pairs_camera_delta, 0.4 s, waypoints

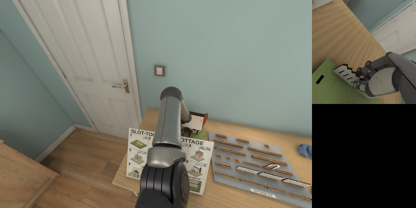R 98 198 805, -1 75 66, -91 -28 31, 0, tips 12 32 105, 22 44 106, 3 46 105, -8 36 47. Base. Head -75 40. Camera 711, 0 -76 -64

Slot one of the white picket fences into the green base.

position x=+0 y=+2 z=+1 rotation rx=-0.5 ry=+0.4 rz=-0.4 grip=+17 thumb thumb_x=+1 thumb_y=-9 thumb_z=+0 index index_x=+1 index_y=+11 index_z=+0 middle middle_x=+1 middle_y=+10 middle_z=+0 ring ring_x=+0 ring_y=-1 ring_z=+3 | base forward=+0 left=+0 turn_left=+0.0 | head pan=+0.1 tilt=+0.0
